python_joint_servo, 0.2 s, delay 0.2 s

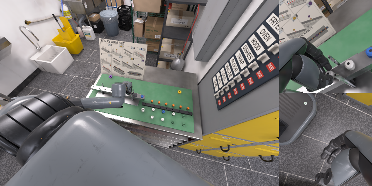R joints -37 12 -8 78 11 -55 -5, 14 -338 702, -78 0 -62, 62 1 -78, 32, tips 17 23 124, 26 71 125, 6 71 124, -15 71 121. L joints -14 62 -35 124 -3 -61 83, 425 310 987, 2 1 -100, -93 -36 -3, 7, tips 17 -35 124, 25 -59 124, 6 -58 125, -13 -40 66. Torso joints 878. Base. Head 31 57. Camera 110 35 1619, 46 27 -84, 51 -86 0
right.servo_j([-0.654, 0.213, -0.145, 1.361, 0.193, -0.961, -0.092])
right.gripper.move(0.032)
right.move_thumb(0.017, 0.023, 0.124)
right.move_index(0.026, 0.071, 0.125)
right.move_middle(0.006, 0.071, 0.124)
right.move_ring(-0.015, 0.071, 0.121)
left.servo_j([-0.238, 1.078, -0.610, 2.157, -0.054, -1.062, 1.445])
left.gripper.move(0.007)
left.move_thumb(0.017, -0.035, 0.124)
left.move_index(0.025, -0.059, 0.124)
left.move_middle(0.006, -0.058, 0.125)
left.move_ring(-0.013, -0.040, 0.066)
torso.move(0.878)
base.move(0.000, 0.000, 0.000)
head.move(0.533, 1.001)

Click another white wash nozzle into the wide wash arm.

right.servo_j([-0.653, 0.213, -0.145, 1.361, 0.192, -0.962, -0.091])
right.gripper.move(0.031)
right.move_index(0.026, 0.071, 0.124)
right.move_middle(0.006, 0.070, 0.125)
left.servo_j([-0.233, 1.076, -0.620, 2.144, -0.060, -1.054, 1.451])
left.gripper.move(0.000)
left.move_thumb(0.018, -0.042, 0.122)
left.move_index(0.025, -0.055, 0.124)
left.move_middle(0.006, -0.053, 0.123)
left.move_ring(-0.013, -0.040, 0.063)
